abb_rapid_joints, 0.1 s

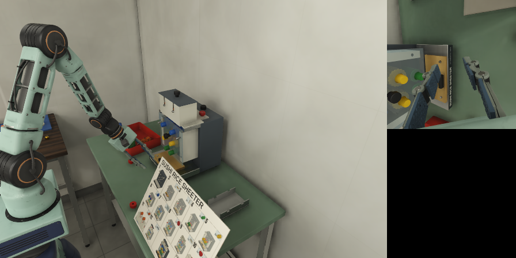R joints -32 25 3 134 -94 27 21, 460 150 173, 54 -16 -83, -83 -26 -49, 50. Torso joints 433. Base. Camera 137 -758 841, 47 74 -48, 84 -54 0
MoveAbsJ [-32.4,25.0,2.6,133.9,-94.0,27.0,20.7], vmax, fine, tool0;
g_MoveTo 50.4;
Set_torso [432.6];
Set_base [0.0,0.0,0.0];

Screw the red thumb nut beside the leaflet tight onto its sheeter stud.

MoveAbsJ [-26.2,24.2,4.1,134.0,-77.1,20.8,0.4], vmax, fine, tool0;
